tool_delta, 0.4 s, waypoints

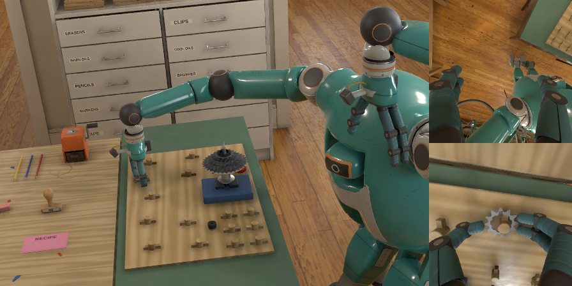R -315 1074 1793, 1 100 0, -29 1 96, 50, tips 0 -34 131, 12 33 133, -12 34 133. L 269 622 1127, 0 100 0, -42 0 91, 126, tips 0 75 145, 12 -74 147, -12 -74 147. Base. Camera 1092, -3 47 88, 100 7 0

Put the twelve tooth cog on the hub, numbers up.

R500500501500500500483t500507498i500494499m500494499 L500500500 B500500500
